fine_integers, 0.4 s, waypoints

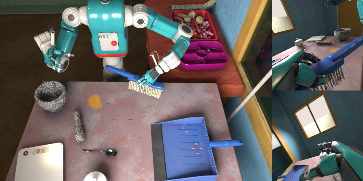R 373 -120 288, 33 94 -11, 94 -32 12, 63, tips 10 -8 81, 14 69 82, 3 70 83, -8 70 80, -19 69 68. L 297 144 98, -23 -63 -74, -87 48 -14, 31, tips 10 -7 82, 13 -49 82, 2 -48 83, -9 -44 80, -18 -57 72. Camera 1009 118 860, -65 1 -76, 2 100 -1
37332,-11958,28817,-15078,-12067,-14677,6340,983,-761,8133,1394,6941,8211,259,6984,8272,-829,7006,8028,-1857,6864,6761,29720,14383,9799,12147,-21980,6337,3085,1032,-737,8225,1293,-4858,8245,212,-4766,8281,-870,-4378,8031,-1827,-5662,7233

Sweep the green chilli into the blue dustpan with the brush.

37298,-11993,28772,-15071,-12066,-14684,6340,982,-761,8133,1394,6941,8211,259,6984,8273,-829,7005,8029,-1857,6864,6762,23790,21718,9431,9461,-22545,4829,1737,1033,-3234,7626,1302,-3448,7871,265,-4031,8058,-830,-4170,7959,-1800,-5579,7213
